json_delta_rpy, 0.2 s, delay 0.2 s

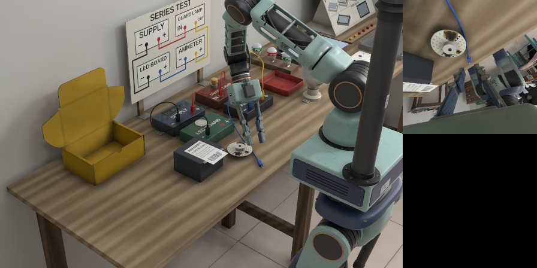R 369 -70 80, -55 29 -78, -48 -88 1, 30. Base. Camera -503 1221 1090, 55 -64 -54, -76 -65 0

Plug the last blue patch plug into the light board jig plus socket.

{}
